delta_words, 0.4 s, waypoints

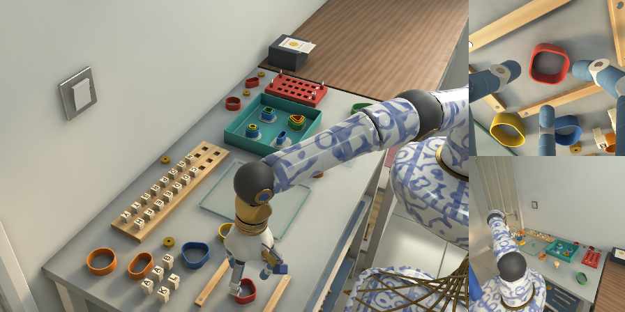R 35 805 600, -4 100 0, -99 -4 -11, 57, tips 0 -37 146, 32 19 147, -32 19 147. Base. Camera 864, 1 64 77, 100 -2 0

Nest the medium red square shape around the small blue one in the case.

R left 3 down 41 near 5 tipnear 1 ccw 1 open 1t500500500i501500500m500500500 B500500500
